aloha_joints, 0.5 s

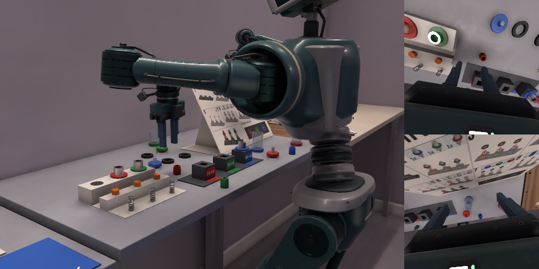R joints 97 65 -79 107 -82 105 -136, 419 -317 217, 0 0 -100, -1 -100 0, 110. L joints 98 46 -99 118 -86 84 -106, 390 159 115, 0 -1 -100, 4 -100 1, 43. Torso joints 405. Base. Camera -394 1054 406, 58 -78 -22, -80 -59 0
[1.718, 0.804, -1.731, 2.063, -1.498, 1.465, -1.853, 0.39, 1.695, 1.138, -1.382, 1.876, -1.428, 1.840, -2.371, 1.00, 0.405, 0.000, 0.000, 0.000]

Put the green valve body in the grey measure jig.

[1.742, 1.003, -1.782, 1.967, -1.506, 1.473, -2.200, 0.39, 1.706, 1.133, -1.377, 1.869, -1.421, 1.854, -2.371, 1.00, 0.399, 0.000, 0.000, 0.000]
